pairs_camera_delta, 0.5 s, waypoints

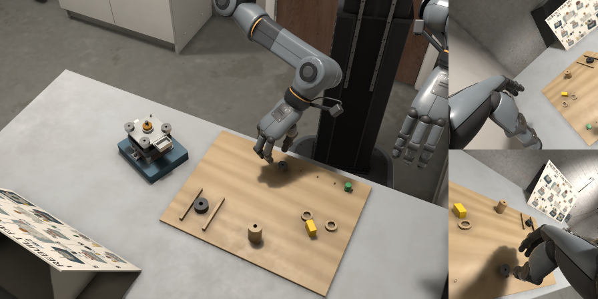R 128 5 1239, 2 63 78, -85 42 -31, 32, tips 17 23 123, 26 71 125, 6 70 125, -13 40 67. L 357 -29 946, 3 64 77, 55 -65 52, 96, tips 17 13 122, 29 -106 123, 6 -107 125, -18 -107 121. Base. Camera 1038, -3 -64 -77

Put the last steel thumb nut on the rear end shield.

R: position x=+20 y=+10 z=+6 rotation rx=+0.0 ry=+0.1 rz=-0.2 grip=-1 thumb thumb_x=+0 thumb_y=+0 thumb_z=+0 index index_x=+0 index_y=+0 index_z=+0 middle middle_x=+0 middle_y=+0 middle_z=+0 ring ring_x=+0 ring_y=+0 ring_z=+0 | L: position x=+0 y=+0 z=+0 rotation rx=+0.0 ry=-0.1 rz=+0.0 | base forward=+0 left=+0 turn_left=+0.0
